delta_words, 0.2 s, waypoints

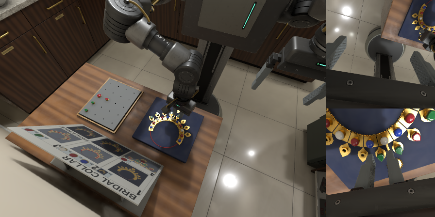R 86 627 350, 0 100 0, -82 -1 58, 20. L 294 297 233, 0 100 0, -93 0 37, 110. Base. Camera 679, 2 85 52, 100 -3 0

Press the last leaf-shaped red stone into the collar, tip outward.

R left 27 up 21 away 7 ccw 7 open 6 L right 0 B500500500
